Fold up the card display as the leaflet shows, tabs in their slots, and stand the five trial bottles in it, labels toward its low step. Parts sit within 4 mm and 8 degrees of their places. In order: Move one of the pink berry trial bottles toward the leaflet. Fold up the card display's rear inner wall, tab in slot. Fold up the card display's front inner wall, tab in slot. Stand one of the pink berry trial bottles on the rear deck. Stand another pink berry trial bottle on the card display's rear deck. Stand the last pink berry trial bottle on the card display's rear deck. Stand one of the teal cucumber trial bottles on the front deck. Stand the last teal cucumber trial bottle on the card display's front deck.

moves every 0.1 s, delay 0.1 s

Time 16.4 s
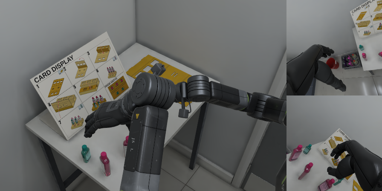C546 R504707427462592509411461523033t515523624i524570626m507571626r490540566l479539560e611709435 L486663368500600500595500469096t515512623i521394624m504394625r487393622l472396602e504655293

Re483529464
Re482526463
Re480523461
Re478520460
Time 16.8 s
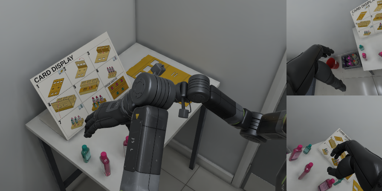C546 R504707427462592509411461523033t515523624i524570626m507571626r490540566l479539560e605721420 L486663368500600500595500469096t515512623i521394624m504394625r487393622l472396602e504655293

Re476517459
Re475513459
Re479509466
hold
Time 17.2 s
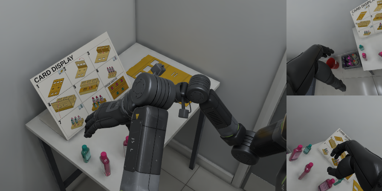C546 R504707427462592509411461524033t515523624i524570626m507571626r490540566l479539560e596728404 L486663368500600500595500469096t515512623i521394624m504394625r487393622l472396602e504655293

hold
R501498499
hold
hold
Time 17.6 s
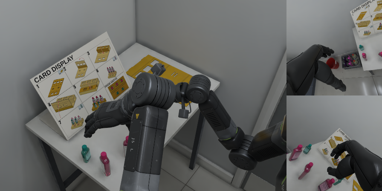C546 R504707427462592509411461524033t515523624i524570626m507571626r490540566l479539560e593729399 L486663368500600500595500469096t515512623i521394624m504394625r487393622l472396602e504655293

Lt501500500i500499500
Lt520488503i501493497m500496500r500499500
Lt550458495i502483492m500486497r499491497l499498499
Lt559428477i504468479m500466488r498484494l495492495
Lt535411458i505470478m500466485r496470483l491486489
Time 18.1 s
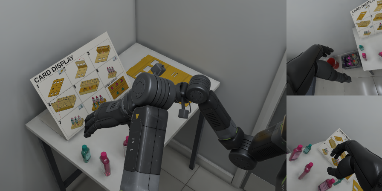C546 R504707427462592509411461524033t515523624i524570626m507571626r490540566l479539560e593729400 L486663368500600500595500469090t550490624i522385620m504385624r487388620l471395602e504655293

Lt495420455m500471482l490485486
Lr497484488l493490490
Lt482479488i501497496m501492493r499494494l496494493
Lt493498501i499522513m501508507r500501500l499498497
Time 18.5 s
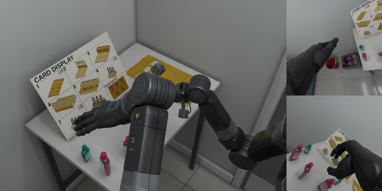C546 R504707427462592509411461524033t515523624i524570626m507571626r490540566l479539560e593729400 L486663368500600500595500469029t562400576i526362604m504350605r483361604l462380590e504655293

Lt499511512i496570511m500558522r502531517l501510508
Lt493523520i494593477m500602497r505583509l507551517
Lt481531522i496570446m501596454r507598468l515579491
Lt477526515i498528449m507554440r505569442l515569460
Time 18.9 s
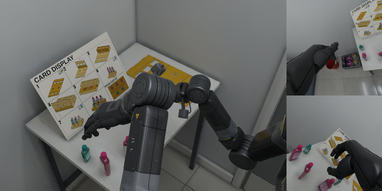C546 R504707427462592509411461524033t515523624i524570626m507571626r490540566l479539560e593729400 L486663368500600500595500469000t555413591i522447603m499431619r485417621l465410607e504655293

Lt484515507l513532451
Lt493504500i500499493m499501489l505505472
Lt498503501i500500498m499499495r500500494l501500491
Ri500501500 Lm499499497r500499495l500500495
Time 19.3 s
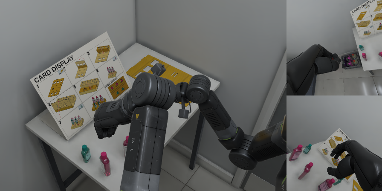C546 R504707427462592509411461524033t515523624i524570626m507571626r490540566l479539560e593729400 L486663368500600500595500469000t535432601i521458564m506461567r490463563l478463558e504655293

Rt500496501i499506501m499495497 Lt499503501
Rt499485502i496518502m498482485 Lr500500498l500500498
Rt500474500i496527500m499474467 Lr500500499
Rt500473499i493525498m500479459
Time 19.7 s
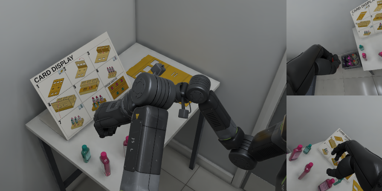C546 R504707427462592509411461524041t515514626i522582628m505558617r490540566l479539560e593729400 L486663368500600500595500469000t535435602i521458563m506459564r490463559l478463554e504655293

Rt500478497i494518496m501492468
Rm501499481
hold
Rm500499496
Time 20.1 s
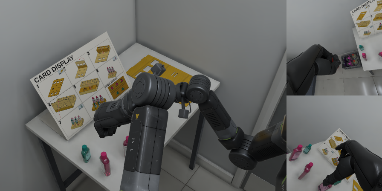C546 R504707427462592509411461524071t515489623i515604624m506544577r490540566l479539560e593729400 L486663368500600500595500469000t535435602i521458563m506459564r490463558l478463555e504655293

hold
R498495500t501509501i500496501m500500499 L500498500
R493487503500500498500t501515501i500490501 L497495504501501502500e500492500
R489482505500500497500t500515499i500488501 L495494508502502504500
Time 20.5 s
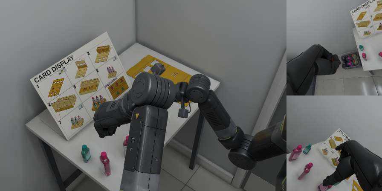C546 R503706427462592509411461524065t515492624i515601625m506543574r490540566l479539560e593729400 L486662369500600500595500469000t535435602i521458563m506459564r490463558l478463555e504655293

R490485504500501497500t500512494i500491500e487491508 L494498510504505509500e497488490
R493492502499501497500t500510490i500490491e483494506 L495506510505507512500e495494485
R495494501499500497500t500504494i500489486 L495509510506509513500
R496496500t500504493i500496492 L497510509505508511500
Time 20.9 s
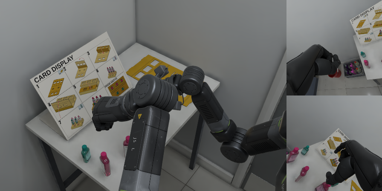C546 R500702429467594509409466525040t516509617i515586622m506544574r490540566l479539560e586724403 L482663374487599505592514462000t535435602i521458563m506459564r490463558l478463555e503651290

R498496499500500499500t500502495i500498493 L499504505503505507500
Rt500505496i500499501m500500499l500500499
Rt500501498i500499498m500499500l500500499 L501499499501500500500
R501499499i500500498m500500501l500500501
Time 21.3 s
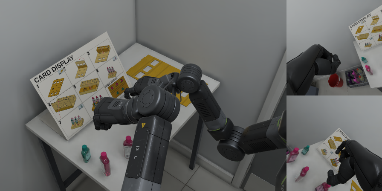C546 R499701429468594508409467525034t516513611i515581614m506544574r490540566l479539559e583723404 L481665376480597510588522457000t535435602i521458563m506459564r490463558l478463555e503654288

Ri500500498m500500501l500500501
Rt499499500 B503497498
B508491494
B515483489
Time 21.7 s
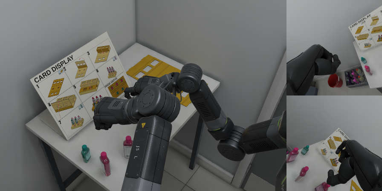C546 R499701430468594509409467525035t515513611i515581612m506543575r490540566l479539560e583723405 L481665377480597511588522458000t535435602i521458563m506459564r490463558l478463555e502654288

R499501503500500500500 B523475483
B529468479
R499502505 B534462475
B537458472
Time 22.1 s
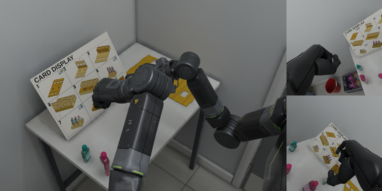C546 R499701450469594511410467530035t515512611i515581612m506543575r490540566l479539560e582723418 L478665398481597512585522453000t535435602i521458563m506459564r490463558l478463555e496654306

B541453469
B543451468
B545449466
L501499500 B544450466
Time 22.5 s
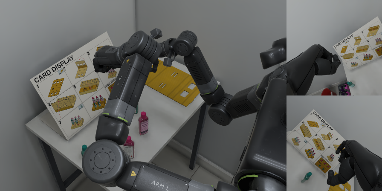C546 R501701485470594514414467538035t515512611i515581612m506543575r490540566l479539560e581723444 L476665435482597513580522445000t535435602i521458563m506459564r490463558l478463555e485654340

B543451468
B541453469
B538457471
B534462474
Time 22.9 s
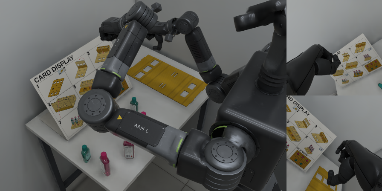C546 R507701521471594516418467547035t515512611i515581612m506543575r490540566l479539560e582723472 L477665474483598515575522437000t535435602i521458563m506459564r490463558l478463555e476654378

B529467478
B524474483
B518481487
B511488492
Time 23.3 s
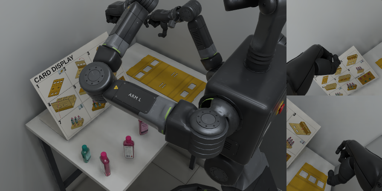C546 R513701543472594518421467552035t515512611i515581612m506543575r490540566l479539560e585723491 L480665498484598515571522433000t535435602i521458563m506459564r490463558l478463555e473654404

hold
hold
hold
hold
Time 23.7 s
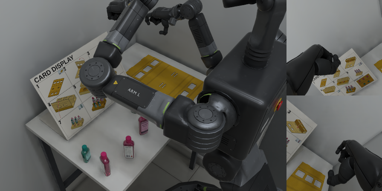C546 R514701545473594518421467552035t515512611i515581612m506543575r490540566l479539560e586723495 L480665500484597516570522432000t535435602i521458563m506459564r490463558l478463555e472654409

hold
hold
hold
hold
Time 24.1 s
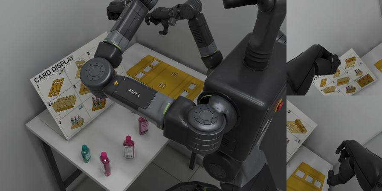C546 R514701546473594518421467552035t515512611i515581612m506543575r490540566l479539560e586723495 L480665501485598516570522432000t535435602i521458563m506459564r490463558l478463555e473654410

hold
hold
hold
R491489509498500497500 L500501497
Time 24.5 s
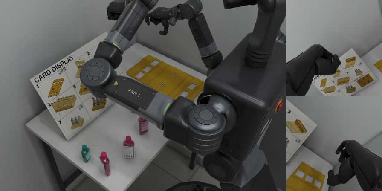C546 R514701545473594518421467552035t515512611i515581612m506543575r490540566l479539560e586723495 L480665500484597516570522432000t535435602i521458563m506459564r490463558l478463555e473654410

R480479519495501493500 L500504495499502499500
R469475530493501490500 L498516493496506496500
R462479534492502488500 L498530491493511494500
R462485535493502489500 L500544489493513494500
